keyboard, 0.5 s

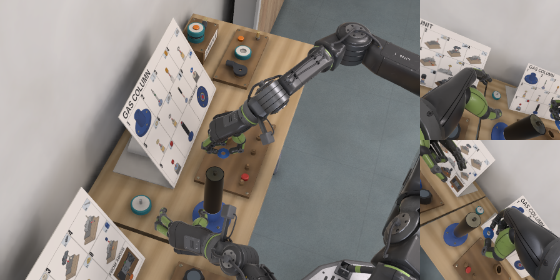R 81 1193 905, 0 100 1, -100 0 -5, 15, tips 17 25 107, 17 66 108, 7 44 67, -10 42 60, -21 40 55. L -16 1190 720, -8 53 84, 100 1 9, 73, tips 15 -3 124, 23 -91 125, 6 -91 125, -10 -40 66, -22 -39 59. Base. Camera 1427, 3 78 62, 100 -4 0

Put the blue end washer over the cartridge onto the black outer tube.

R> a18 r18 s43 e5 x3
